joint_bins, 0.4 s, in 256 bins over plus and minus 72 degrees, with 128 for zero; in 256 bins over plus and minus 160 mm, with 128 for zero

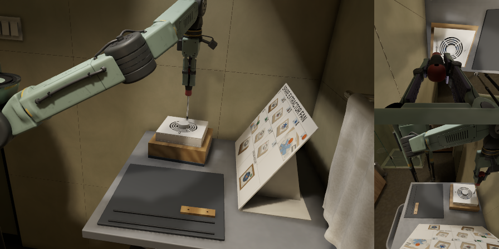R joints 14 117 -82 66 -66 100 79, 765 252 263, 5 12 -99, -36 -92 -13, 31. Torso joints 580. Base. Camera 496 -749 522, 24 89 -39, 97 -23 7

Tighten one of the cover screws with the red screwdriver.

129 128 128 129 128 128 219 42 128 128 128 128
